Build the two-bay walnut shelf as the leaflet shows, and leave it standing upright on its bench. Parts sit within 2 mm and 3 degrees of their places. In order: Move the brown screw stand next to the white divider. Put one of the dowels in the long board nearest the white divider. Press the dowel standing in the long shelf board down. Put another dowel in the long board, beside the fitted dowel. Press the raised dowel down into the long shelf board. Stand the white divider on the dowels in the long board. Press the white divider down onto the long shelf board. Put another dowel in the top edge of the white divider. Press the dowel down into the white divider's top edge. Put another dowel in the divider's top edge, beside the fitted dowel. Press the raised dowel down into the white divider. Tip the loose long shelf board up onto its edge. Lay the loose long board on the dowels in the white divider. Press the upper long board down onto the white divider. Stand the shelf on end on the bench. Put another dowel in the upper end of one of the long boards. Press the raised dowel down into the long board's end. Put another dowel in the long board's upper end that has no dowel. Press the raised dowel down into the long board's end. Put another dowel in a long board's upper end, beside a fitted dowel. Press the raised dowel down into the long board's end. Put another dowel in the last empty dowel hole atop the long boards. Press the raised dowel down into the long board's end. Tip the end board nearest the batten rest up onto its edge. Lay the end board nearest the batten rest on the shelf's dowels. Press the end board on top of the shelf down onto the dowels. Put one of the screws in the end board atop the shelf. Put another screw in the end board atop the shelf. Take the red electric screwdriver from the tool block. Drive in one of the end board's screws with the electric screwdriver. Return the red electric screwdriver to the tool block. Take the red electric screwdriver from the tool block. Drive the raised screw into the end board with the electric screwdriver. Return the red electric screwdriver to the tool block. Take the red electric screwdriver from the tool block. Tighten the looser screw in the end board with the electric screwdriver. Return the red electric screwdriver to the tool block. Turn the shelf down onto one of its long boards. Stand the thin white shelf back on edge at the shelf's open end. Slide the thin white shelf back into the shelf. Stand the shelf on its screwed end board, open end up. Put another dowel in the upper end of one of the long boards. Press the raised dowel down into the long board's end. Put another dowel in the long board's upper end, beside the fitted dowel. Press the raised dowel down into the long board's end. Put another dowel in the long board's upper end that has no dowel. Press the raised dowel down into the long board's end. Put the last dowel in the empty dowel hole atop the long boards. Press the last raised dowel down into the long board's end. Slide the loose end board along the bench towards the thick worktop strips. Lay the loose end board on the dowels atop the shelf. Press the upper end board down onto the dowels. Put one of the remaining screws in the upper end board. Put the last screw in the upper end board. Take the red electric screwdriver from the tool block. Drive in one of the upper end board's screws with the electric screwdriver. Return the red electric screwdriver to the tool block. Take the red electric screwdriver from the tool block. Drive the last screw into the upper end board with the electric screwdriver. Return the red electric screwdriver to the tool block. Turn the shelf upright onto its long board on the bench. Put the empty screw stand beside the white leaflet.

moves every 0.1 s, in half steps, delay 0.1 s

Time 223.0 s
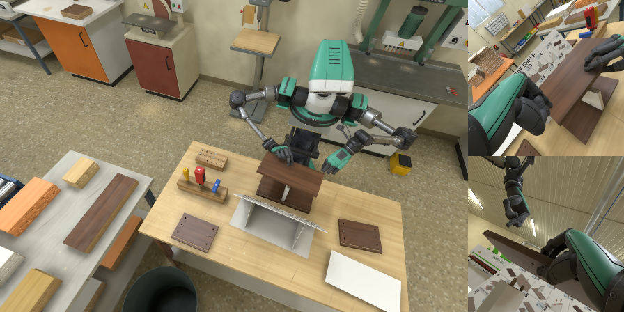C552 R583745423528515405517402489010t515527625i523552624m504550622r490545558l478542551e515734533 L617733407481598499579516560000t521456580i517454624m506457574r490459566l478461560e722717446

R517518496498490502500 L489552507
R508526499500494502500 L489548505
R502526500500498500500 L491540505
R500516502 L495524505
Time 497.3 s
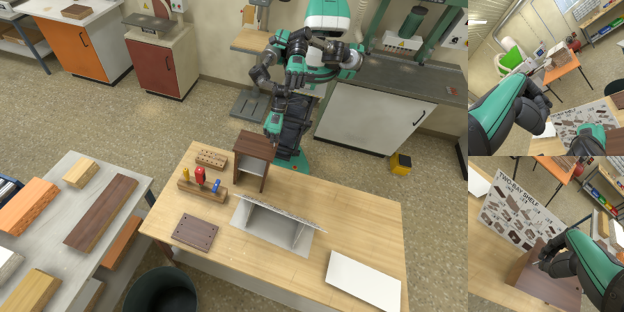C552 R557705431509599506467508406001t515539625i524554625m506555625r490542560l478540555e543686529 L558639431491590457514543589000t521456580i517453624m506456575r490460566l478461560e626647519

hold
R496504499
R492510499
R492512499
R496512499
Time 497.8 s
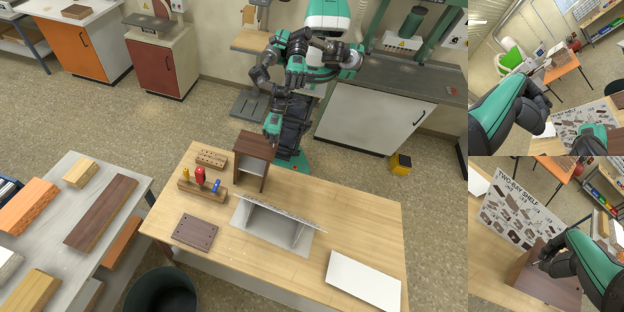C552 R555706431509599506467508406001t515539625i524554625m506555625r490542560l478540555e543687529 L558639431491590457514543589000t521456580i517453624m506456575r490460566l478461560e626647519

R498512500
R500514500
R502516500
R502516500
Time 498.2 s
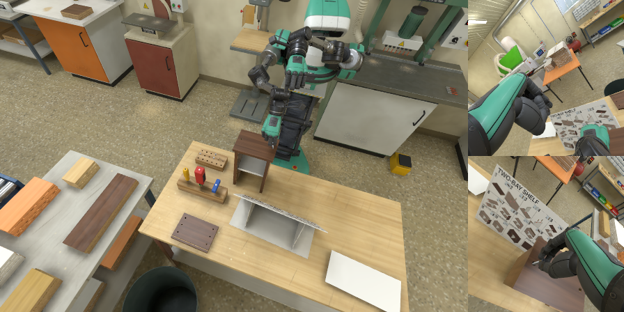C552 R555710430508599506467508406001t515539625i524554625m506555625r490542560l478540555e542689529 L558639431491590457514543589000t521456580i517453624m506456575r490460566l478461560e626647519

R500510500
Rt501507498i499497499
hold
hold
hold
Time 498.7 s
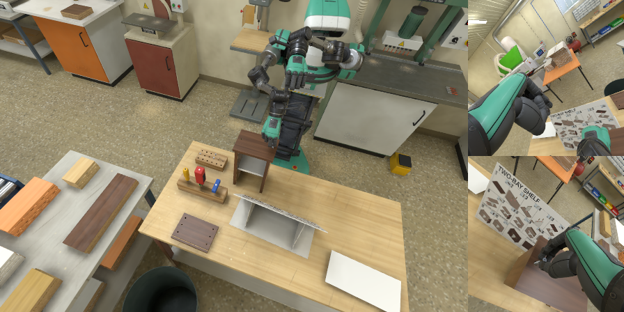C552 R555711430508599506467508406000t515540625i524554625m506554625r490542560l478540555e542689529 L558639431491590457514543589000t521456580i517453624m506456575r490460566l478461560e626647519

Rt501505499i500498500m500499500l501500500
Rt501501499i500501500m500502500r500499501l501499501
Rt500494499i500506500m500507500r500498503l500500502
Rt500490500i500509500m500509500r500499505l500500502
R500500500t500490500i500509500m500508500r500500505l500500502
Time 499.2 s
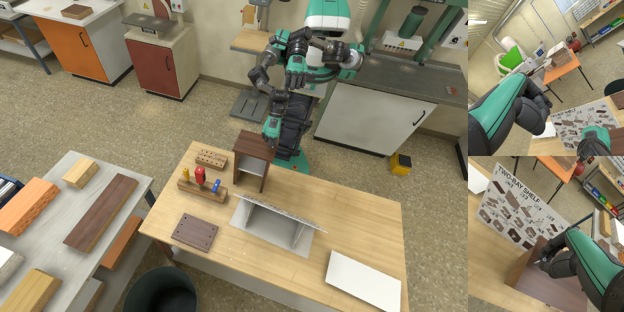C552 R555711430508599506467508406006t515537624i524557625m506558625r490540562l479540556e542689529 L558639431491590457514543589000t521456580i517453624m506456575r490460566l478461560e626647519

Rr500500502l500500502
Ri500502500r500500501
Rl500500501
hold
